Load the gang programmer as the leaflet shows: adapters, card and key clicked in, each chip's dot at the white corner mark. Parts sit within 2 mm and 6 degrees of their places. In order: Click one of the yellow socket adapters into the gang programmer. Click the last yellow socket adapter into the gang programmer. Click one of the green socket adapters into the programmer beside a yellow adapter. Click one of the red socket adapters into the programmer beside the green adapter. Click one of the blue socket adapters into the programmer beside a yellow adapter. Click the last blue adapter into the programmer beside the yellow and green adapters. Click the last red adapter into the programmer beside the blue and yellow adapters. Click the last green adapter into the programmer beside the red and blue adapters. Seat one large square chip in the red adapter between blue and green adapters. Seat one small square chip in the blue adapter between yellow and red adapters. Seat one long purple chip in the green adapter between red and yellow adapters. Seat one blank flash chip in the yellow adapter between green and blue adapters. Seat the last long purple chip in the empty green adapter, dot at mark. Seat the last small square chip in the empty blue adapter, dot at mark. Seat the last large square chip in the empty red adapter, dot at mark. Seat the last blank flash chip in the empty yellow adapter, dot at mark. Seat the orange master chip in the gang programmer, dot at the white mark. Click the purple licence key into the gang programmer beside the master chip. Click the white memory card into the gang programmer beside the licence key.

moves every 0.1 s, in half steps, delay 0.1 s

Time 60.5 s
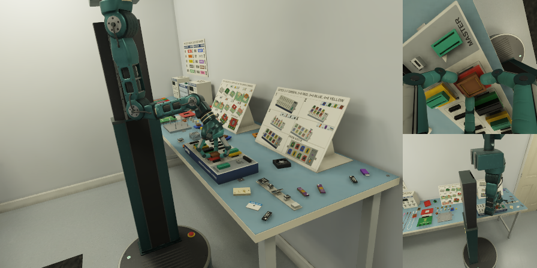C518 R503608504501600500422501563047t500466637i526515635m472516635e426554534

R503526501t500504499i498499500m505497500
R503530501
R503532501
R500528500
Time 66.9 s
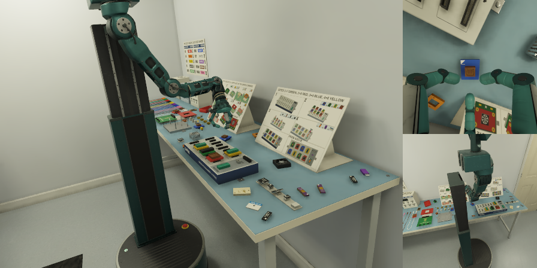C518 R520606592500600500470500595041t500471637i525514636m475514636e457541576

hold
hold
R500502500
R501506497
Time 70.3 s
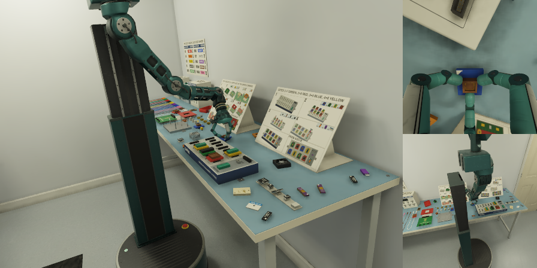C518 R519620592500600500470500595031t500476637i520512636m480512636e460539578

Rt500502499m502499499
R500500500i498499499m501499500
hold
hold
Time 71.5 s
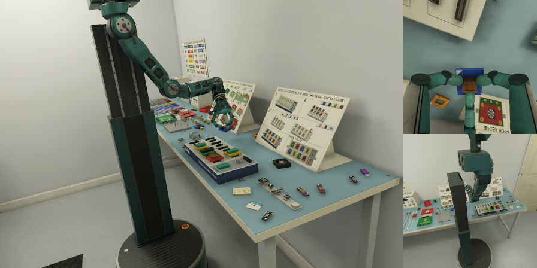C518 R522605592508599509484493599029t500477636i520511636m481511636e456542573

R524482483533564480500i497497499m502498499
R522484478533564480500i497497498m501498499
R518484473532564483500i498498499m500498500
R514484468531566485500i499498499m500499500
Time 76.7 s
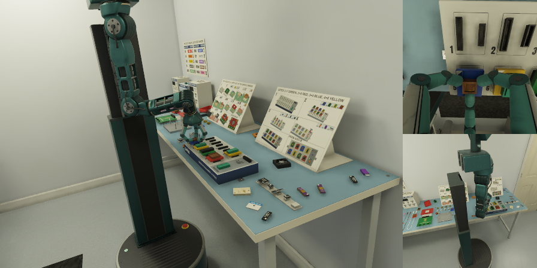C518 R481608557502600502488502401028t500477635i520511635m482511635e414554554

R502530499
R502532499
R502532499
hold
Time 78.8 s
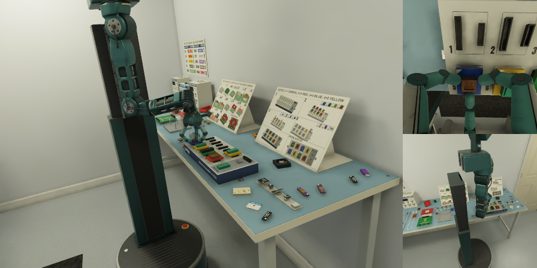C518 R481608557501600501488501401037t500472636i523513636m477513635e414554554

hold
Rm499500501
R500498500t500499500i501501500m499501501
R500486500
R503474501500502500500
R517474500497514503500
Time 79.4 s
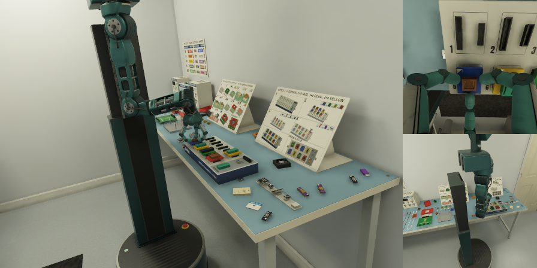C518 R481607557501600501488501401040t500471636i525514636m475514636e414554554

R534482501493528509500
R555494506489546510500
R573506515489560510500
R586514529491566505500
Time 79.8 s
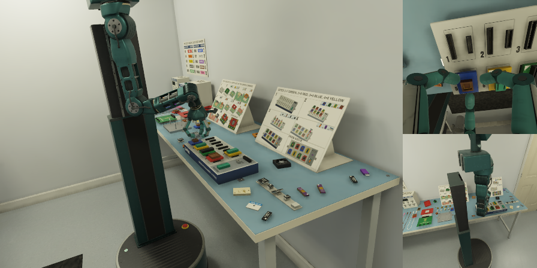C518 R488603557495600496467495406041t500471636i525514636m475514637e421554552

R595514541494570500500
R599510554497566492500
R601506565502560487500
R582502560506546485500
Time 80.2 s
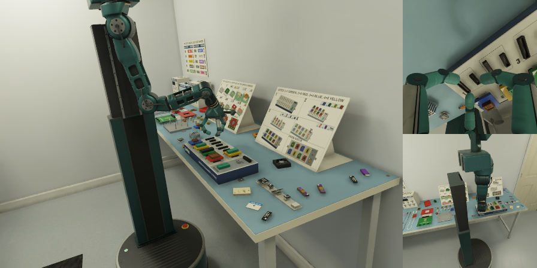C518 R509605566491600495426490434041t500471636i525514636m475514637e435553554

R561500549506530485500
R533500529505516490500
R512500511502508495500
R503500503
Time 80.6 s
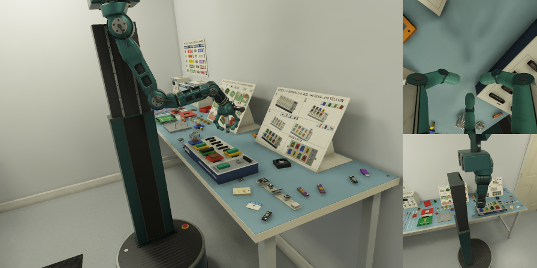C518 R523606576499600500411499455041t500471636i525514636m475514637e443551557

hold
hold
B499500500
B495500500
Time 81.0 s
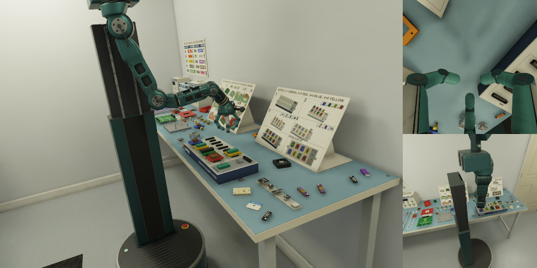C518 R524606577500600500410500456041t500471636i525514636m475514637e443551557

B486500499
B476500498
B466500498
B458500498
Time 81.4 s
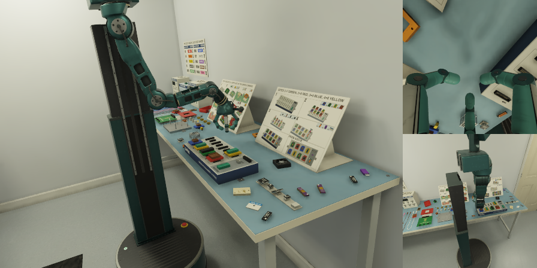C518 R522606580500600501410500456041t500471636i525514636m475514637e440551562

B451500497
B444500496
B439500495
B435500494
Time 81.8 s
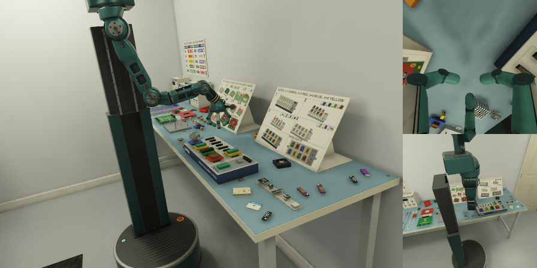C518 R512606599500600500410500457041t500471636i525514636m475514637e431551581

B433500494
B433500494
B434500494
B436500493
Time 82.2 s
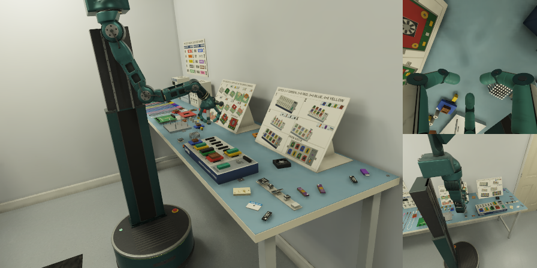C518 R500606624500600500409500459041t500471636i525514636m475514637e419551607

B440500494
B445500494
B452500495
B459500496
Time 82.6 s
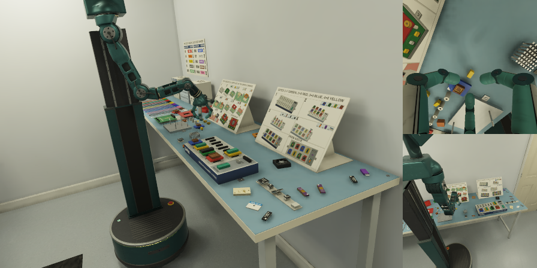C518 R489606647500600500408500460041t500471636i525514636m475514637e408551631

R501500496 B467500497
B476500498
B486500498
hold
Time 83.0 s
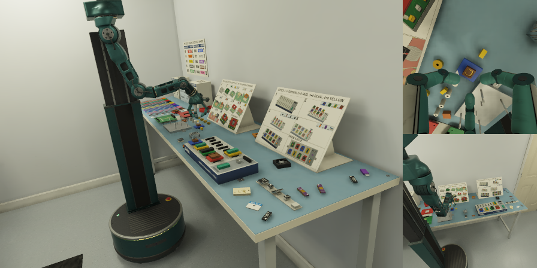C518 R483605660500600500408500461041t500471636i525514636m475514637e401551645

hold
hold
hold
hold
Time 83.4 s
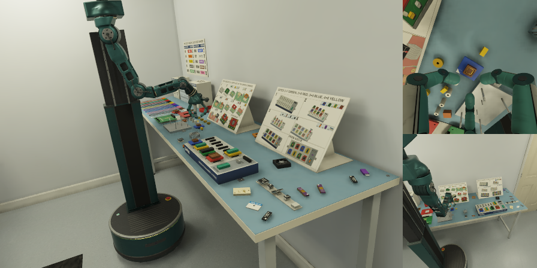C518 R483606660500600500408500461041t500471636i525514636m475514637e401551646

hold
hold
hold
hold
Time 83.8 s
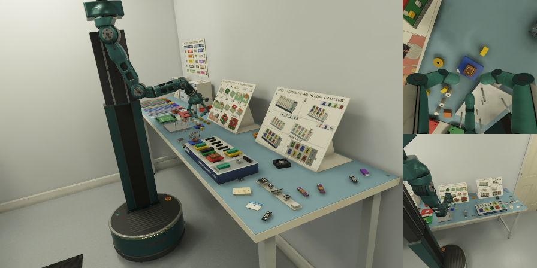C518 R483605660500600500408500461041t500471636i525514636m475514637e401551646

hold
hold
hold
R500502500500502500500
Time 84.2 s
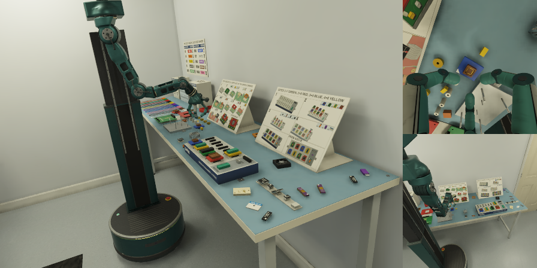C518 R483606660500600500408500461041t500471636i525514636m475514637e401551646

R502508499
R502512499500502500500
R502518499500502500500
R500526500500502500500
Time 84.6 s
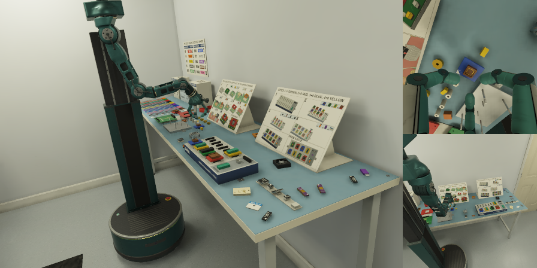C518 R483607660500600500407500463041t500471636i525514636m475514637e401551646

R500526500500502500500
R500524500
R500520500
R500516500
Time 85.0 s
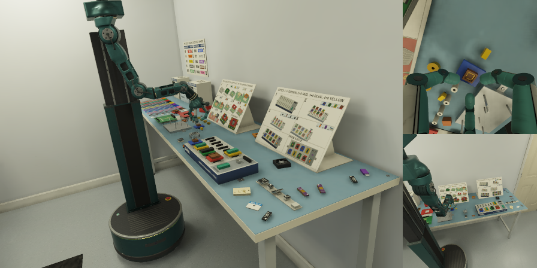C518 R483613660500600500407500464041t500471636i525514636m475514637e401550646

hold
hold
hold
hold
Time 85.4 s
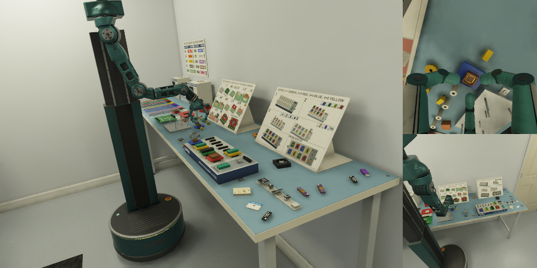C518 R483615660500600500407500464041t500471636i525514636m475514637e402550646

hold
R499510498
R499520498
R499524498
R500522500
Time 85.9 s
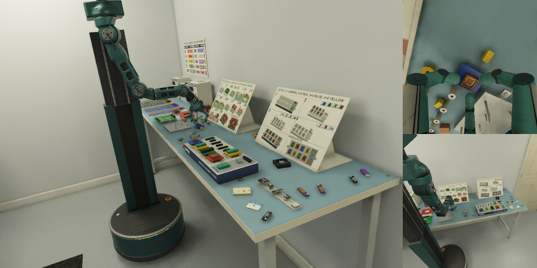C518 R483617660500600500407500464041t500471636i525514636m475514637e402550646

R500512500
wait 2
Rt500503500i498499500m503499500
Rt500506500i496498500m504497500
hold
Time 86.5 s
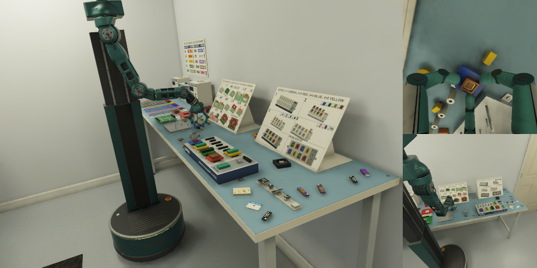C518 R483620660500600500407500464040t500472636i525514636m475514637e402550646

Ri496498500m504497500
Rt500502500i496498500m504498500
Rt500502500i496498500
Rt500498500i499499499m501499499
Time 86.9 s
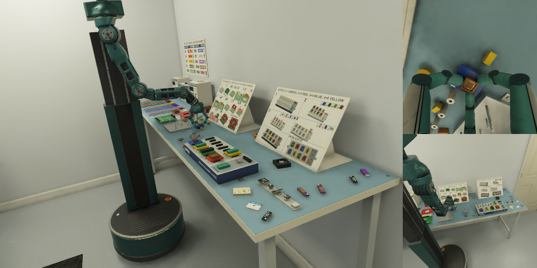C518 R483620660500600500407500464030t500477636i521512637m480512637e402550646

Rt500500498i497498497m504498497
hold
Rt500501499
hold
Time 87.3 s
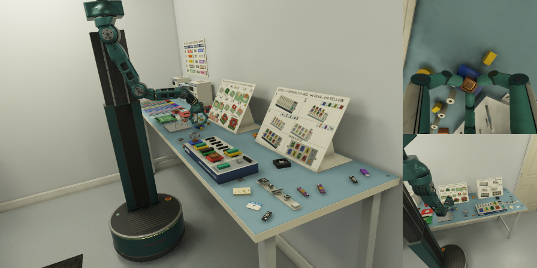C518 R483620660500600500407500464029t500477635i520512636m481511636e402550646

R500500500
Ri497498499
R500498500
R500492500
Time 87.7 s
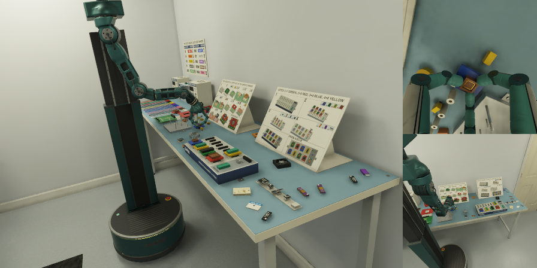C518 R483620660500600500407500464029t500477635i520512636m481511636e402550646

R500480500
R501458497
R505438490
R517434452499500503500
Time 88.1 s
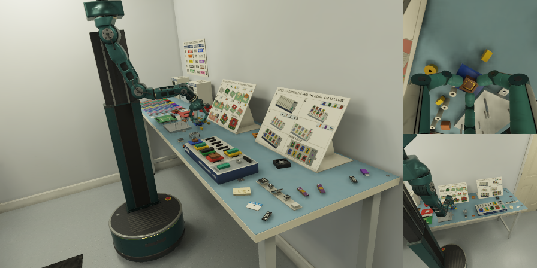C518 R483613659500600500407500464029t500477635i520512636m481511636e401551646

R529442414499500504500
R533456389499498504500
R529470378499496504500
R522480374
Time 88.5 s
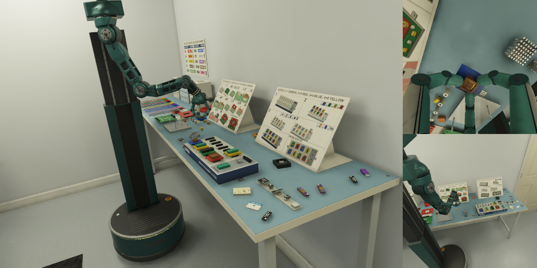C518 R489602640498600500407498463029t500477635i520512636m481511636e407549641

R515482374500496500500
R508482377501496497500
R502484385501496496500
R499490405
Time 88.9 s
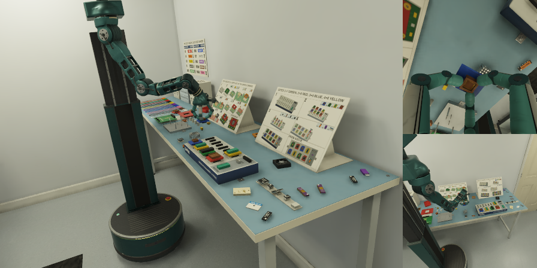C518 R491598612498600501408499460029t500477635i520512636m481511636e414544630

R497492429501498497500
R499494460
R499498485499500498500
hold
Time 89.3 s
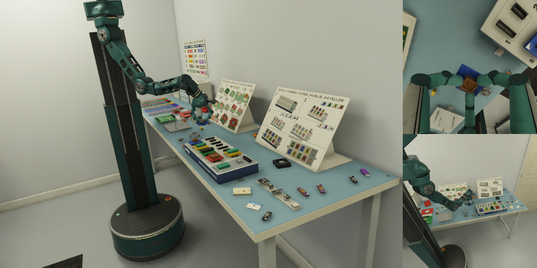C518 R491596599500600502409501459029t500477635i520512636m481511636e416541622

R500500500
hold
hold
B501500500
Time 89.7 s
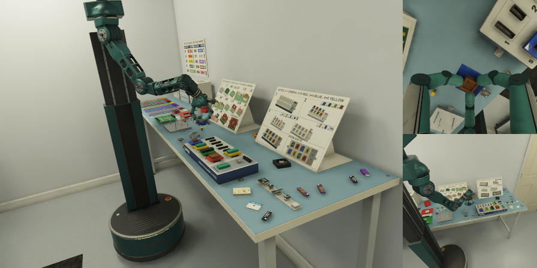C518 R491596599500600501409501459029t500477635i520512636m481511636e416541622

B506500500
B517500499
B530500498
B541500497
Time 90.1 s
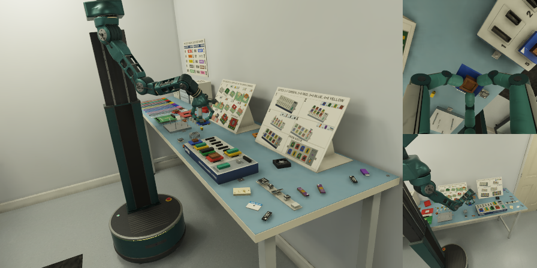C518 R492596595501600500409501459029t500477635i520512636m481511636e417541619

B550500496
B557500495
B561500495
B563500495
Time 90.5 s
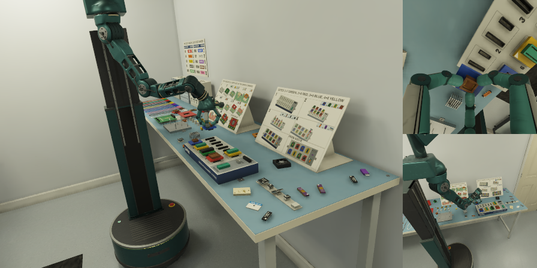C518 R501597571500600501408501460029t500477635i520512636m481511636e425541599

B563500495
B560499495
B555500495
B548500498
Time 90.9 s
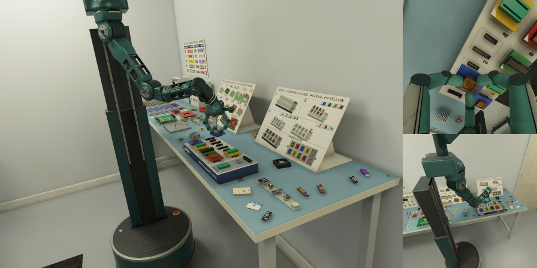C518 R509597544500600501407501462029t500477635i520512636m481511636e434541572

B538500498
B526500497
B515500499
hold
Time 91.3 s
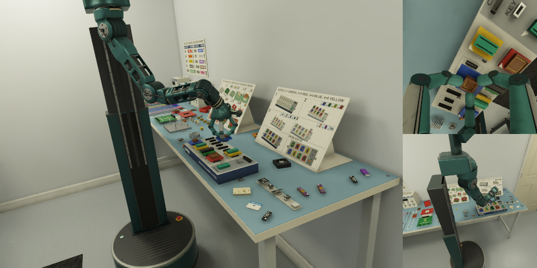C518 R515597528500600502407501462029t500477635i520512636m481511636e440541555

hold
hold
hold
hold
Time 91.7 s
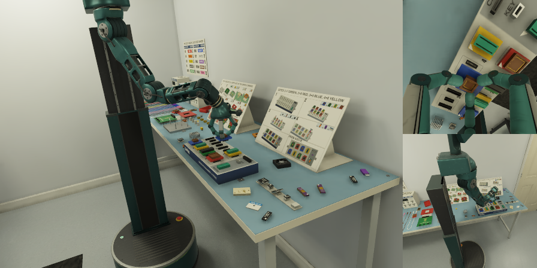C518 R514596529501600501407501462029t500477635i520512636m481511636e441541554

hold
hold
hold
R499498503
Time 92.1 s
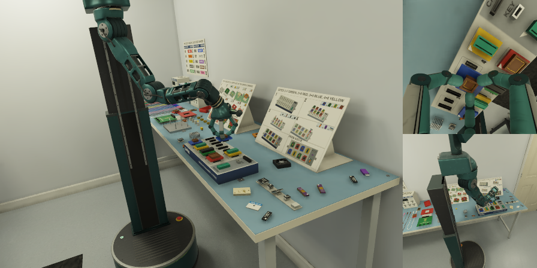C518 R514597529500600501407501462029t500477635i520512636m481511636e441541554

hold
hold
hold
hold
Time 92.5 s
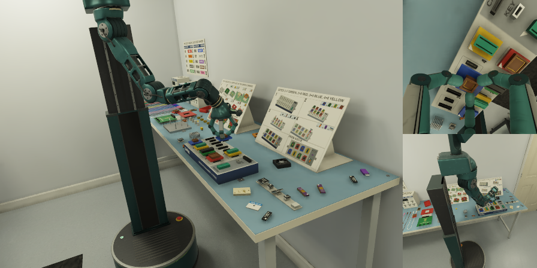C518 R514596529500600501407501462029t500477635i520512636m481511636e441541554

R501502502
R499506504
R500514506499498498500
R500524506
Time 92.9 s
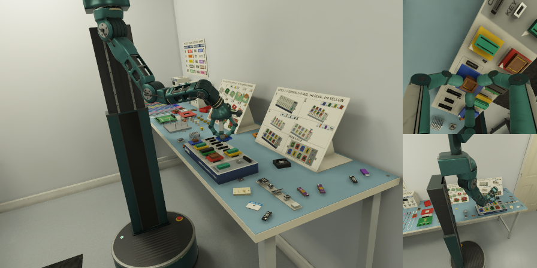C518 R514597529501600501407501462029t500477635i520512636m481511636e441541555

R501530504
R501530502
R500524500
R498516501
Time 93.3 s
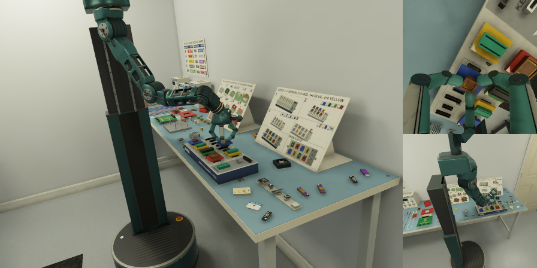C518 R515604530501600501408501462029t500477635i520512636m481511636e440542555

hold
hold
hold
R500500500498500501500
hold
